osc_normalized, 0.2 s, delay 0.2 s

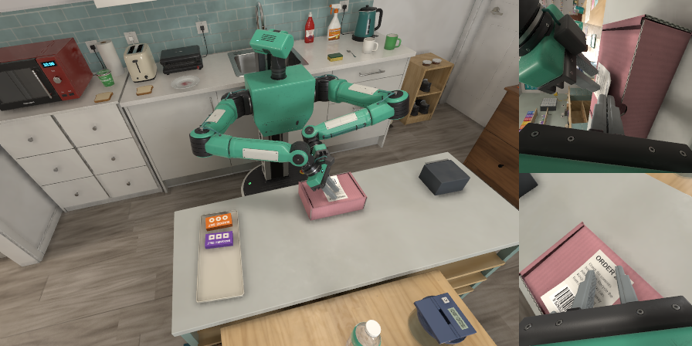R 695 27 87, 40 54 -74, 80 -60 -1, 29. L 605 34 86, 95 -2 -30, -30 1 -95, 0. Base. Camera 1289 -340 842, -72 11 -69, 23 97 -8

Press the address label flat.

[0.000, 0.000, 0.000, 0.000, 0.000, 0.000, 0.46, -0.098, 0.003, 0.002, 0.000, 0.055, 0.002, 0.78, 0.000, 0.000, 0.000]
